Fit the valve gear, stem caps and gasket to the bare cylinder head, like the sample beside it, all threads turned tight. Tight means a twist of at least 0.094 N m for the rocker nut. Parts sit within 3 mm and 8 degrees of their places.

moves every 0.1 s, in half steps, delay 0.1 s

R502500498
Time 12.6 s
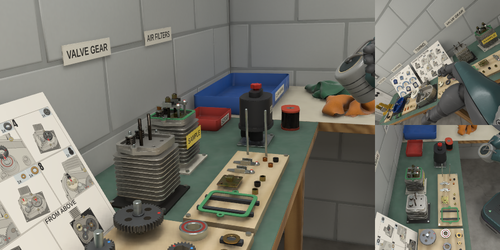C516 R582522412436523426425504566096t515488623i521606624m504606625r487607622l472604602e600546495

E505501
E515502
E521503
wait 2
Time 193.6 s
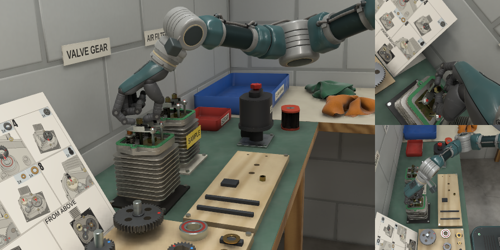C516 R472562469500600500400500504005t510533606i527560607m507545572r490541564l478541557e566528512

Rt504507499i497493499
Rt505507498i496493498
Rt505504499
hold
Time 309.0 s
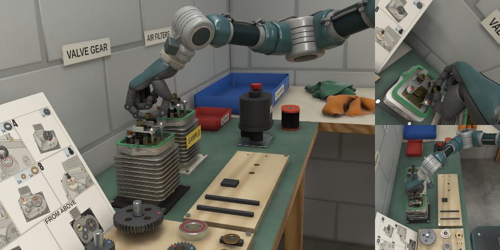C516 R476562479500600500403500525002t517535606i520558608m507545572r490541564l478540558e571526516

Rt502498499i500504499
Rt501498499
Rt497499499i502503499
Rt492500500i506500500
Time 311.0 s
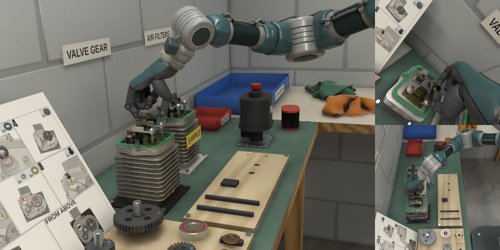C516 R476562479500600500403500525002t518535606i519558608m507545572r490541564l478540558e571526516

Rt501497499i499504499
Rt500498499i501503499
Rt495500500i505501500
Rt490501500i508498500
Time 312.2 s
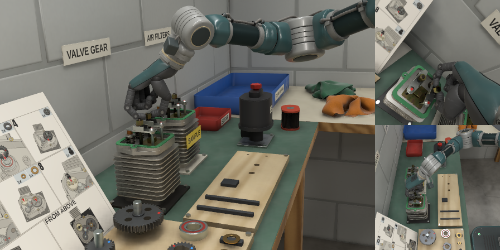C516 R476562479500600500403500525000t510538606i526555608m507545572r490541564l478540558e571526516

Rt506502498i496496497
Rt506502498i496496497
Rt506503498
Rt506504498i497496498
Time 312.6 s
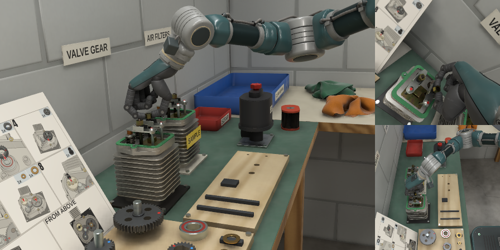C516 R476562480500600500403500525000t513536606i523556608m507545572r490541564l478540558e571526516

hold
Rt505504498
Rt503498500i499502500
Rt503497500i499505500
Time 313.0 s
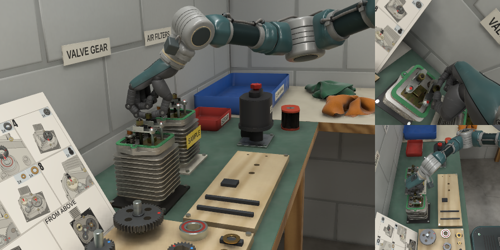C516 R476562480500600500403500525001t517535606i519557607m507545572r490541564l478540558e571526516

Rt501497500
Rt497499499i503503499
Rt492501500i507500500
Rt490502500i510497500
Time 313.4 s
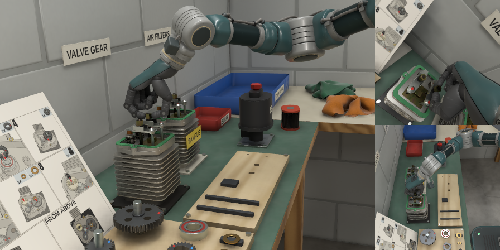C516 R476562479500600500403500525007t518532606i519562607m507545572r490541564l478540558e571526516

Rt492503500i507496500
Rt497503499i502495499
Rt502506499i497494499
Rt505507498i496493498
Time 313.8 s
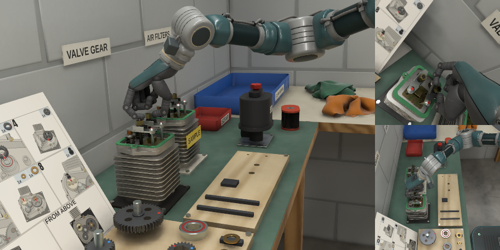C516 R476562479500600500403500525002t508534606i528558607m507545572r490541564l478540558e571526516

Rt505505499
Ri497496498
Rt504503499
Rt505503499i496496498
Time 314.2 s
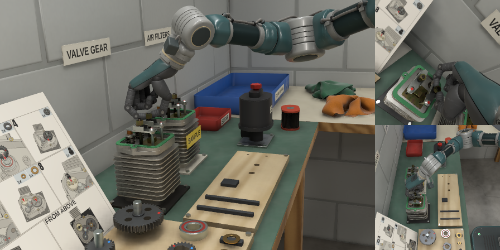C516 R476562479500600500403500525000t511537606i526555607m507545572r490541564l478540558e571526516

Rt506503498i496496498
Rt506503498
Rt507504497i497496497
Ri498496497
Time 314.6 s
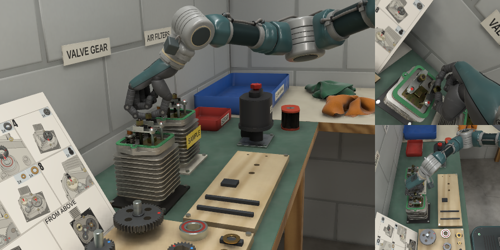C516 R476562479500600500403500525000t513535606i522557608m507545572r490541564l478540558e571526516

Rt505505497
Rt503499500i499501500
Rt502498499i499504500
Rt502498499i499504500
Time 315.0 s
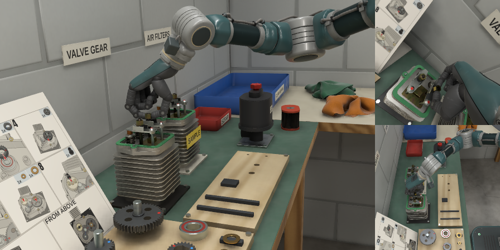C516 R476562479500600500403500525002t518534606i519558608m507545572r490541564l478540558e571526516

Rt498499499i501503499
Rt493500500i505500500
Rt490501500i509498500
Rt490502500i508496500
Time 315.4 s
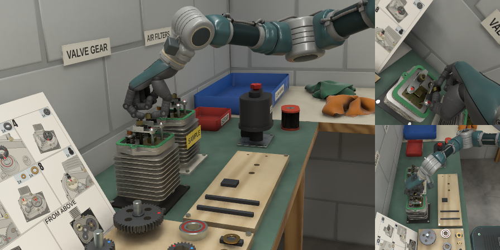C516 R476562479500600500403500525006t517532605i520562607m507545572r490541564l478540558e571526516

Rt495503500i504496499
Rt500505500i499494499
Rt504507499i496493498
Rt505505499
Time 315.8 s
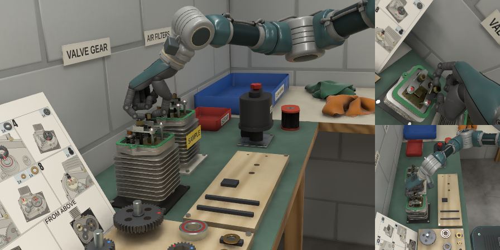C516 R476562479500600500403500525001t508535606i527557607m507545572r490541564l478540558e571526516

Ri497495498
Rt505503499i497496498
Rt505503498
Rt505503498i496496498
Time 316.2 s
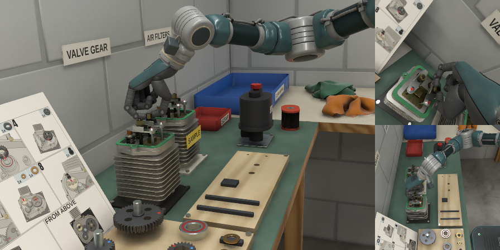C516 R476562479500600500403500525000t511537606i525556607m507545572r490541564l478540558e571526516

Rt506503498i496496498
Rt506503498i496496498
Rt506504497i497496497
hold
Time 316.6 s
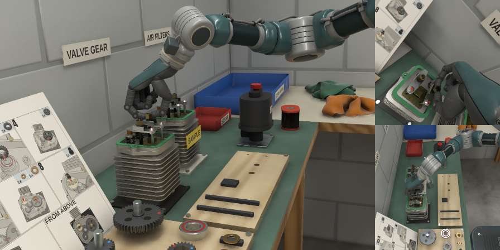C516 R476562479500600500403500525001t515535606i521557608m507545572r490541564l478540558e571526516

Rt502500499i499500499
Rt502499500i500502500
Rt502497500i500504500
Rt500498499
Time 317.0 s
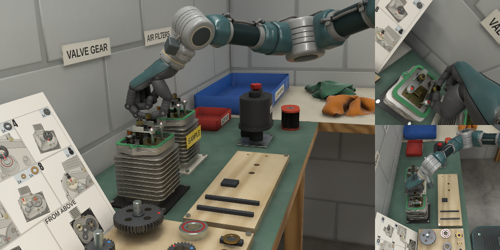C516 R476562479500600500403500525003t518534606i518559608m507545572r490541564l478540558e571526516

Rt496499499i504502499
Rt491501500i508499500
Rt489502500i509497500
Rt492503500i505496500
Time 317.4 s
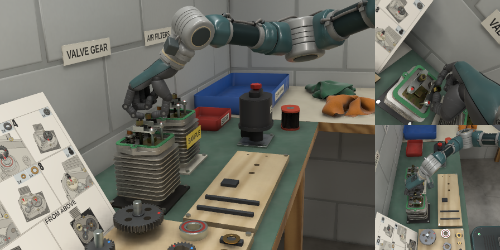C516 R476562479500600500403500525006t515532605i523562607m507545572r490541564l478540558e571526516

Rt498504499i501495499
Rt503506499i497493498
Rt505507499i496493498
Rt505504499
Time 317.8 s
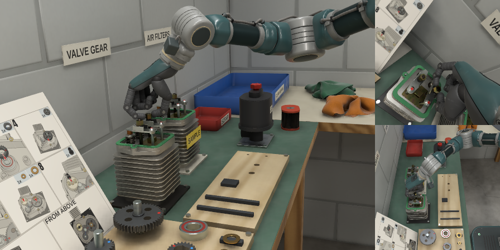C516 R476562479500600500403500525000t509536605i527556607m507545572r490541564l478540558e571526516

hold
Rt505503499i496496498
Rt505503498
Rt506503498i496496497
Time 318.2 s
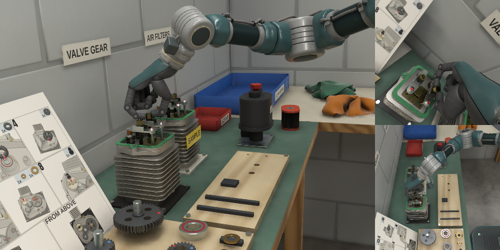C516 R476562479500600500403500525000t511537606i526556608m507545572r490541564l478540558e571526516

Rt506503498i496496497
Rt506504498
Rt505504498
Rt504505498i499495498
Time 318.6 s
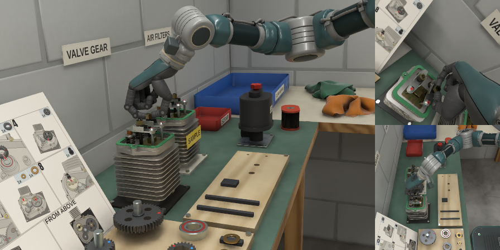C516 R476562479500600500403500525001t516535606i520558608m507545572r490541564l478540558e571526516

Rt502503498i500496498
Rt502501499i500500499
Rt501498499i499504499
Ri499504500
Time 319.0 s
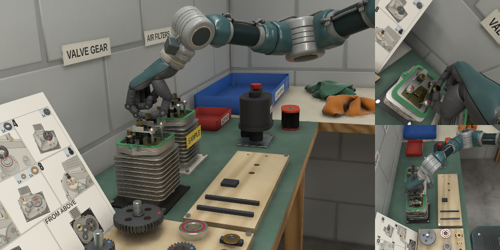C516 R476562479500600500403500525002t518534606i519558608m507545572r490541564l478540558e571526516

hold
R500498497t500499500
Ri501501500
Ri500499500
Ri500501500m500500501l500500501
